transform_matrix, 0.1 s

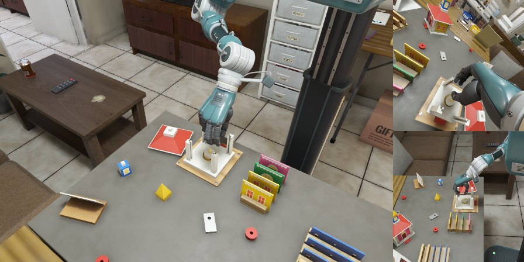R 359 -72 875, -1 1 -100, 97 23 -1, 23, tips 15 28 124, 24 66 125, 6 66 125, -10 40 66, -21 39 60. Base. Camera 782 314 1425, -48 -55 -68, -75 67 -1
matrix: -0.231 0.973 -0.009 0.359 0.973 0.231 0.013 -0.072 0.015 -0.006 -1.000 0.875; gripper: 0.023; thumb: 0.015 0.028 0.124; index: 0.024 0.066 0.125; middle: 0.006 0.066 0.125; ring: -0.010 0.040 0.066; little: -0.021 0.039 0.060
base: 0.000 0.000 0.000

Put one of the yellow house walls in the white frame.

matrix: -0.231 0.973 -0.007 0.366 0.973 0.231 0.009 -0.023 0.010 -0.005 -1.000 0.876; gripper: 0.016; thumb: 0.015 0.032 0.124; index: 0.023 0.063 0.125; middle: 0.006 0.063 0.124; ring: -0.010 0.040 0.065; little: -0.021 0.039 0.059
